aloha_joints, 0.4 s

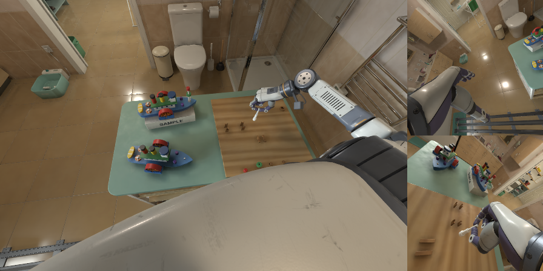R joints -12 62 7 94 98 -62 -62, 439 -437 137, 6 7 -100, 61 79 9, 0, tips 18 36 106, 19 53 108, 7 44 64, -10 43 57, -22 41 52. L joints -49 78 99 113 95 -103 11, 338 506 532, 0 0 -100, -100 0 0, 96, tips 15 12 123, 21 -106 124, 4 -106 125, -13 -107 122, -28 -104 102. Torso joints 872. Base. Head -23 60. Camera 111 -26 707, 46 -19 -87, -39 -92 0
[-0.850, 1.365, 1.735, 1.965, 1.649, -1.797, 0.196, 1.00, 0.015, 0.012, 0.123, 0.021, -0.106, 0.124, 0.004, -0.106, 0.125, -0.013, -0.107, 0.122, -0.028, -0.104, 0.102, -0.201, 1.077, 0.117, 1.640, 1.712, -1.090, -1.088, 0.00, 0.018, 0.036, 0.106, 0.019, 0.053, 0.108, 0.007, 0.044, 0.064, -0.010, 0.043, 0.057, -0.022, 0.041, 0.052, 0.872, 0.000, 0.000, 0.000, -0.401, 1.048]

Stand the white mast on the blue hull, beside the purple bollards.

[-0.850, 1.365, 1.735, 1.964, 1.649, -1.796, 0.195, 1.00, 0.015, 0.012, 0.123, 0.021, -0.106, 0.124, 0.004, -0.106, 0.125, -0.013, -0.107, 0.122, -0.028, -0.104, 0.102, -0.030, 1.029, -0.091, 1.760, 1.677, -1.208, -1.160, 0.00, 0.018, 0.039, 0.105, 0.020, 0.050, 0.107, 0.007, 0.044, 0.064, -0.010, 0.043, 0.057, -0.021, 0.040, 0.053, 0.872, 0.000, 0.000, 0.000, -0.399, 1.048]
